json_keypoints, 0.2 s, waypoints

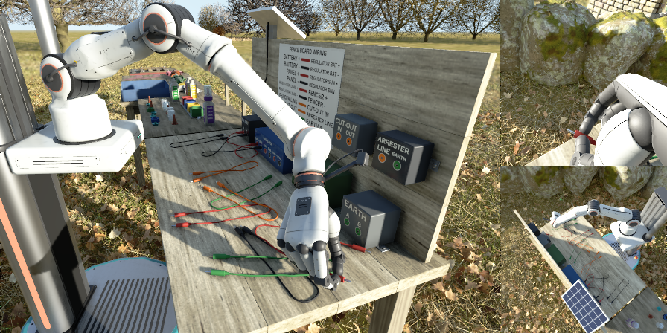R 705 -466 35, 36 -24 -90, -56 -83 0, 0, tips 25 52 155, 26 78 157, 9 64 88, -15 62 79, -31 59 72. Base. Camera 497 -906 495, 7 91 -42, 100 -7 0
{"arm": {"points": [661.5, -437.2, 142.9, 710.1, -457.7, 34.6, 698.9, -474.3, 34.6], "thumb": [24.7, 52.2, 154.6], "index": [26.1, 77.6, 156.8], "middle": [9.1, 64.2, 88.3], "ring": [-14.6, 61.7, 78.9], "little": [-31.5, 59.4, 71.6]}, "base": [0.0, 0.0, 0.000]}

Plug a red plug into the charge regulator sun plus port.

{"arm": {"points": [656.2, -434.7, 154.8, 706.5, -456.2, 47.6, 695.3, -472.7, 47.5], "thumb": [27.1, 63.6, 149.2], "index": [28.2, 67.3, 151.1], "middle": [9.1, 64.0, 88.0], "ring": [-14.7, 61.9, 78.0], "little": [-30.7, 59.3, 71.7]}, "base": [-0.1, 0.0, 0.000]}
